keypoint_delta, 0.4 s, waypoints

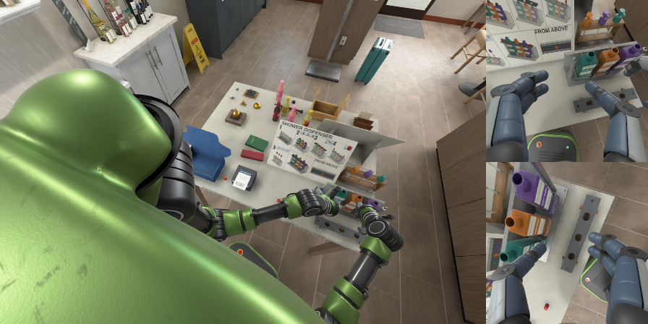R 523 815 190, 32 94 12, 2 12 -99, 64, tips 0 -41 145, 12 40 146, -12 40 146. L 375 759 278, 43 70 57, 78 3 -63, 55, tips 0 37 145, 12 -36 147, -12 -36 147. Base. Camera 1008, 0 86 51, 100 0 0

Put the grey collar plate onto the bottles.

R536571494461524468388503472t500498500i500502500m500502500 L500500500497500503504500497t500499499i500500500m500500500 B500500500
